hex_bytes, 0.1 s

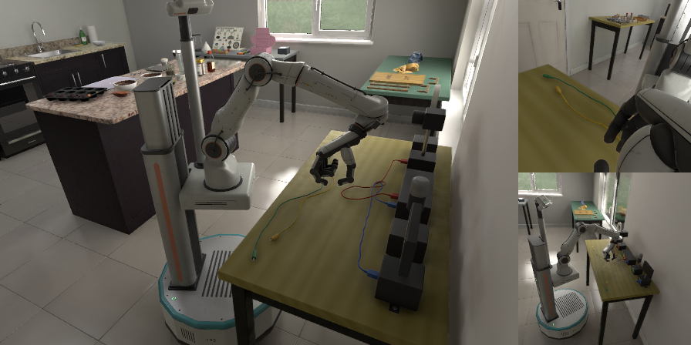R 228 609 975, -4 91 -42, -99 1 13, 15, tips 24 41 155, 25 93 156, 9 61 105, -14 57 94, -30 56 84. Base. Camera 681, -2 49 87, 100 4 0

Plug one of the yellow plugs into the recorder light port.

8CE8AC8717A47DC8BCE35800800800800800800800800800800800800800800800800800800
